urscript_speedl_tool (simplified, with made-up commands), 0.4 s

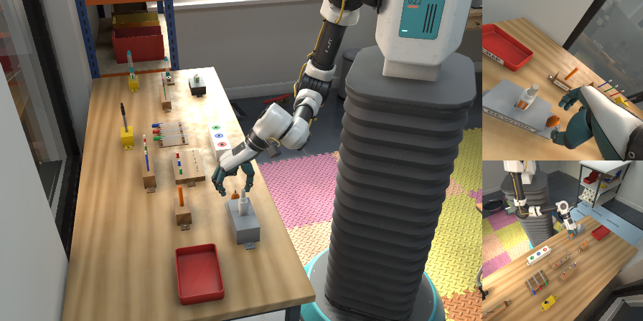R -24 738 929, 0 100 -1, -99 -1 -13, 49, tips 15 15 124, 24 79 126, 6 79 126, -10 40 66, -21 39 59. Base. Camera 804, -1 57 82, 100 1 0

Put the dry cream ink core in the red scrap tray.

speedl(in_tool([0.000, 0.001, -0.038, 0.00, 0.00, 0.00]), a=5)
rq_move(123)
set_thumb([0.000, 0.000, 0.000])
set_index([0.000, 0.000, 0.000])
set_middle([0.000, 0.000, 0.000])
set_ring([0.000, 0.000, 0.000])
set_little([0.000, 0.000, 0.000])
set_base([0.000, 0.000, 0.000])
